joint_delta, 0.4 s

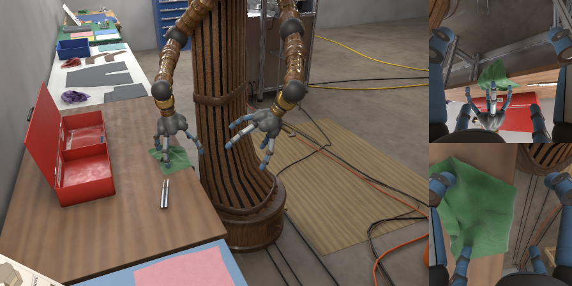R joints 11 -49 54 110 47 -83 -70, -52 -546 878, 10 12 -99, 99 11 11, 190, tips 0 -106 178, 105 0 179, 0 104 179, -106 0 178. L joints -54 48 -37 34 63 -77 -139, 244 -494 943, -53 -20 -82, 79 -46 -40, 195, tips 0 109 179, 110 0 179, 0 -110 179, -110 0 179. Torso joints 601. Base. Camera 654 -1505 1599, -42 75 -51, 88 47 -3

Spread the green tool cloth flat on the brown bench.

R513516487510494493554496t500504501i500500500m500500500r503501501 L499501500497500501499500t500500500i500500500m500500500r500500500 B500500500
